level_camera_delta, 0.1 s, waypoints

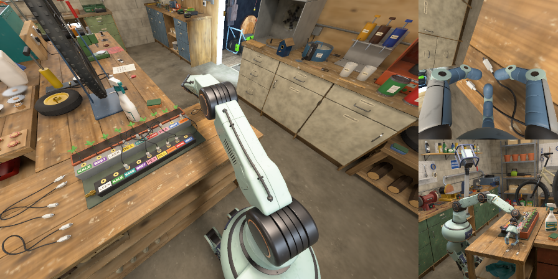R 32 586 751, 52 80 30, -69 60 -41, 25, tips 0 -21 133, 18 10 132, -17 10 132. Base. Camera 1510, 0 78 63, 100 0 0

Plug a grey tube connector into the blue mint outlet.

R520515510499507501501t500500501i499500500m500500500 B500500500
